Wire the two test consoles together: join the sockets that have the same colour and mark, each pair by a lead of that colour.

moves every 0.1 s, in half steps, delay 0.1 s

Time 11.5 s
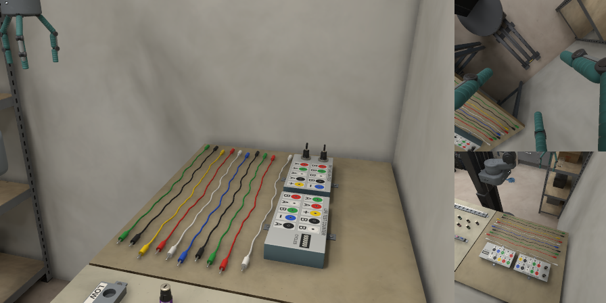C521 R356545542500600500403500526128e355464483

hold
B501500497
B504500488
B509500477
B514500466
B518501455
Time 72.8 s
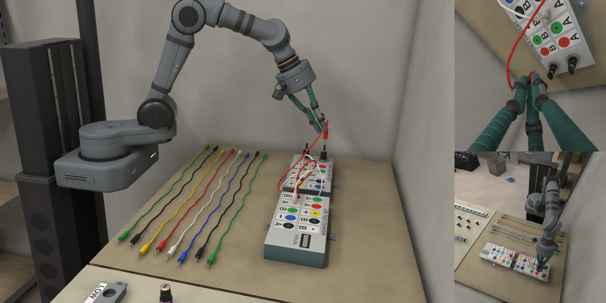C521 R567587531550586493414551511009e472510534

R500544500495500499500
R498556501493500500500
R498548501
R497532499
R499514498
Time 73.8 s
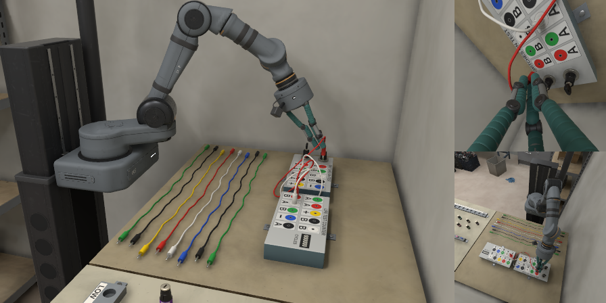C521 R566600531550586489414551509009e476512537

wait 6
R500512500502500499500
R500522500
R502526499502500499500
R501524502502500499500
R500520500
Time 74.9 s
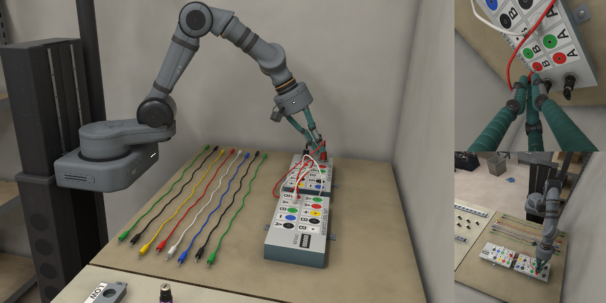C521 R567604530551586490415551510009e477513537

R500514500
R500508500
hold
hold
hold
hold
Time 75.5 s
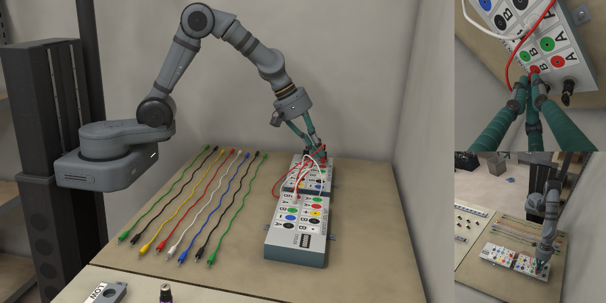C521 R567606531551585490415552510008e478513537

R500512500
R500518500
R500526500
R500528500
R497532499
R497536499
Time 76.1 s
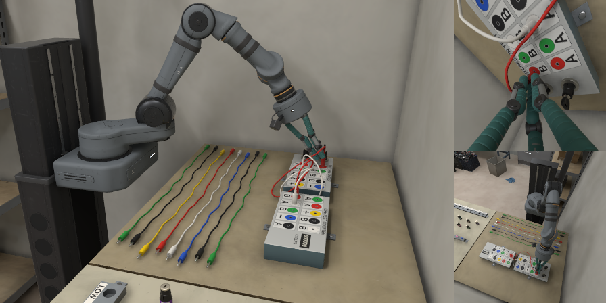C521 R567608531553584490416554510008e479514538

hold
R504504500500500500510
hold
hold
R502502499499500503493
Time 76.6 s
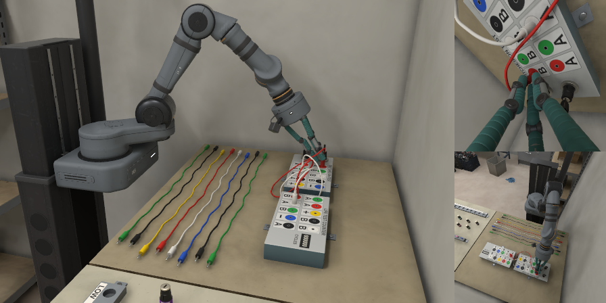C521 R567610530554583490417555510016e479514538

R498498501
hold
hold
hold
R498494501500500500510
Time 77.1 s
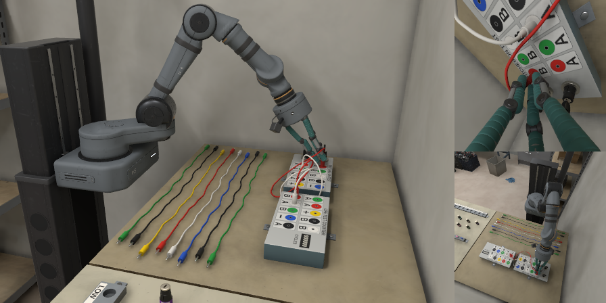C521 R567610530553584490416554510014e479514538

R498490501
R500484500
R500486500
hold
hold
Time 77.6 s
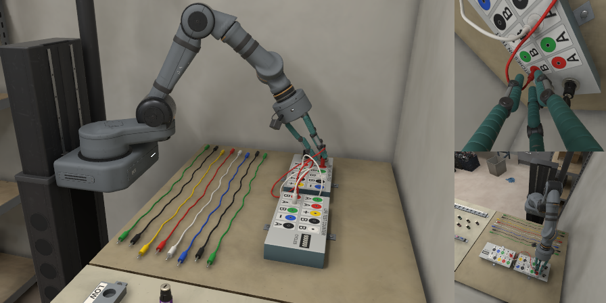C521 R567607531553584490416554509024e478513538

R499498498504502502500
R497498499506506506500
R497498499506508506500
R497498502505506504500
R498498501502504503500
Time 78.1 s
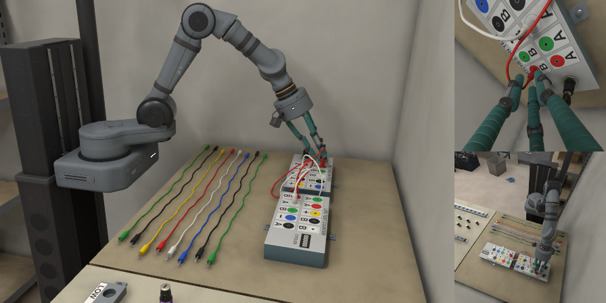C521 R567607531550586491415551514024e479513537

hold
hold
hold
R494486501
R485470502500500500490
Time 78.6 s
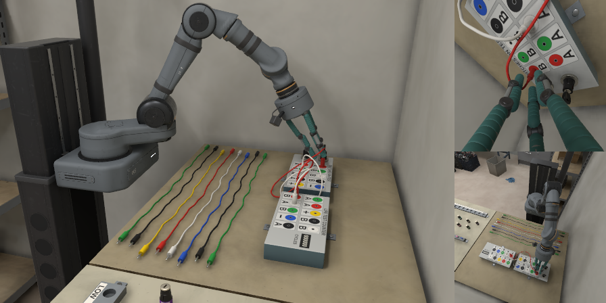C521 R566606531549587491415550516024e479513537

R471448494498496504500
R456434482495492510500
R442446451487482522500
R433466424478472534500
R431480409474468542500
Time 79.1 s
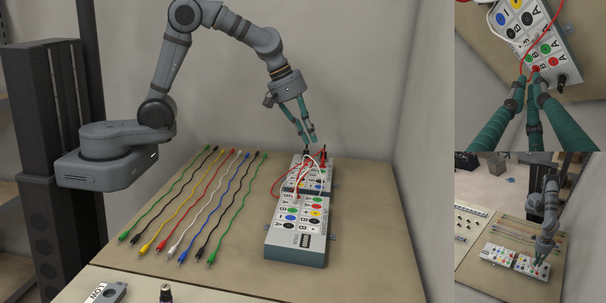C521 R557593526543590489410544507014e469509533

R430482407473468544500
R430484407473468544500
R431486404473466544500
R432492406473466544500
R430498407472468543500
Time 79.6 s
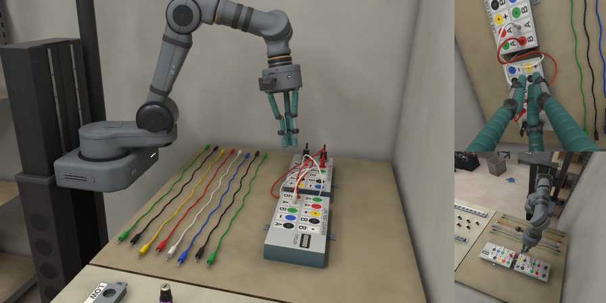C521 R538588502512596475404505472014e471509524

R430508407472468543500
R433516408472466543500
R433528408471466545500
R433536408470466544500e516506495
R435548411472468543500
